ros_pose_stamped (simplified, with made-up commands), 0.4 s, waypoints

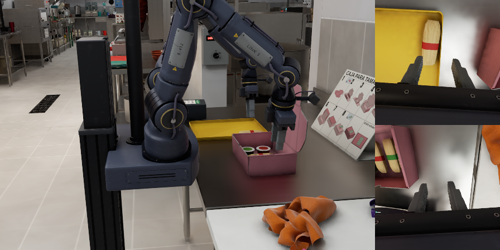R 383 -273 963, 0 26 -97, 1 -97 -26, 35. L 445 270 900, -2 -24 -97, -5 -97 24, 51. Base. Camera -1 -1405 1366, 10 95 -28, 99 -11 -2
right_pose: {position: {x: 0.3829, y: -0.2734, z: 0.9627}, orientation: {x: -0.991, y: -0.005, z: 0.000, w: 0.130}}
right_gripper: {position: 0.0352}
left_pose: {position: {x: 0.4447, y: 0.2696, z: 0.9000}, orientation: {x: 0.992, y: -0.024, z: -0.005, w: 0.123}}
left_gripper: {position: 0.0507}
base: {forward: 0.0000, left: 0.0000, turn_left: 0.000}

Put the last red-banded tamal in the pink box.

right_pose: {position: {x: 0.3831, y: -0.2734, z: 0.9622}, orientation: {x: -0.991, y: -0.005, z: 0.000, w: 0.131}}
left_pose: {position: {x: 0.4495, y: 0.2712, z: 0.8570}, orientation: {x: 0.991, y: -0.056, z: -0.007, w: 0.121}}
base: {forward: 0.0001, left: -0.0001, turn_left: 0.000}
